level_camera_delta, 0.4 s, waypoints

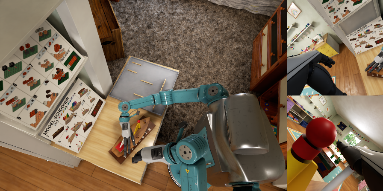R -99 1112 261, 1 89 -45, 5 -45 -89, 28, tips 55 104 74, 26 139 102, 4 153 102. L 28 702 109, 0 100 0, 100 0 8, 96, tips 15 12 123, 21 -106 124, 4 -106 125. Base. Camera 1273, 0 88 47, 100 0 0

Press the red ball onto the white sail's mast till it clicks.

R502524500498500499501t500500500i500502497m500500500 L498500501500500500500 B500500500
